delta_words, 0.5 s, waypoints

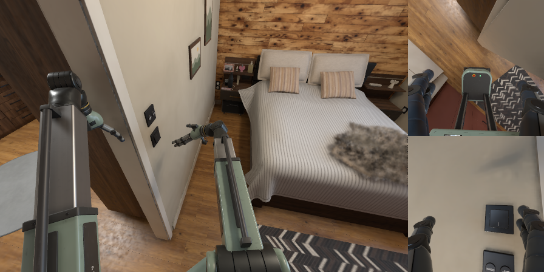R -115 585 694, -78 48 40, -40 12 -91, 126, tips 0 -75 146, 12 74 147, -12 74 147. L -386 436 446, 0 100 0, 84 0 55, 126, tips 0 75 145, 12 -74 147, -12 -74 147. Camera 1696, 1 65 76, 100 -1 0

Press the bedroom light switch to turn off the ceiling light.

R left 37 down 20 away 31i500500500m500500500 L right 0 tipaway 0
